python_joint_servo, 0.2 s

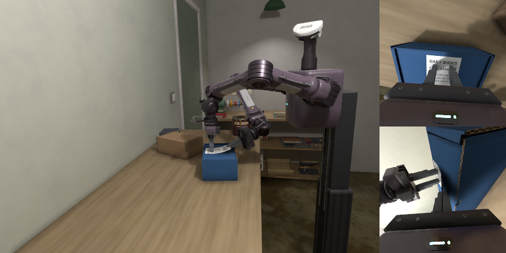R joints 98 8 -132 121 10 -79 37, 453 95 126, 86 41 -31, -34 1 -94, 0. L joints 111 18 -119 83 -70 23 -28, 544 99 118, 0 0 -100, -2 -100 0, 29. Torso joints 940. Base. Camera 545 1281 519, 8 -97 -23, -100 -7 -5
right.servo_j([1.715, 0.143, -2.312, 2.109, 0.172, -1.372, 0.642])
right.gripper.move(0.000)
left.servo_j([1.940, 0.317, -2.083, 1.450, -1.223, 0.393, -0.482])
left.gripper.move(0.029)
torso.move(0.940)
base.move(0.000, 0.000, 0.000)

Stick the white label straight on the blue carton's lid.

right.servo_j([1.712, 0.146, -2.308, 2.108, 0.169, -1.370, 0.639])
right.gripper.move(0.014)
left.servo_j([1.929, 0.317, -2.088, 1.446, -1.214, 0.387, -0.485])
left.gripper.move(0.030)
